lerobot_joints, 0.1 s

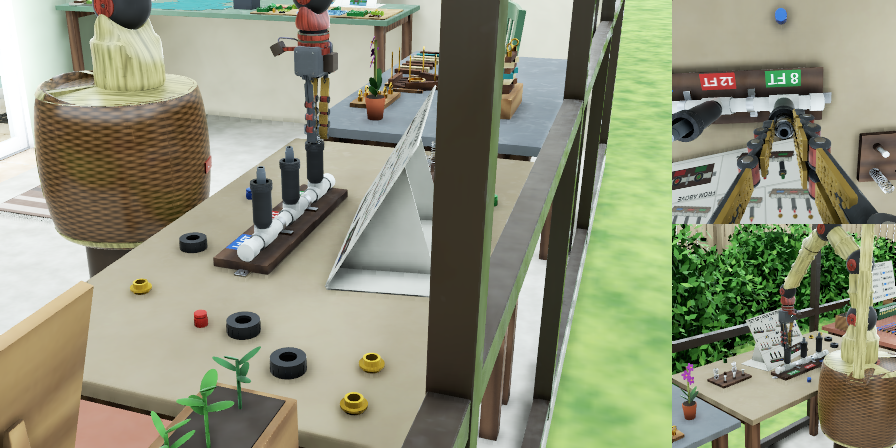R joints 22 6 37 101 0 35 -6, 476 -180 170, 0 0 -100, 28 96 0, 22. Torso joints 274. Base. Camera 651 -1793 633, -8 92 -38, 100 8 -1
{"j1.pos": 22.1, "j2.pos": 6.3, "j3.pos": 37.3, "j4.pos": 101.5, "j5.pos": 0.1, "j6.pos": 35.1, "j7.pos": -6.0, "grip.pos": 17, "t1.pos": 274.4, "forward.pos": 0.0, "left.pos": 0.0, "turn_left.pos": 0.0}

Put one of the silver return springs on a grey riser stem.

{"j1.pos": 22.1, "j2.pos": 6.4, "j3.pos": 37.5, "j4.pos": 101.5, "j5.pos": 0.1, "j6.pos": 34.5, "j7.pos": -6.1, "grip.pos": 13, "t1.pos": 274.4, "forward.pos": 0.0, "left.pos": 0.1, "turn_left.pos": 0.0}
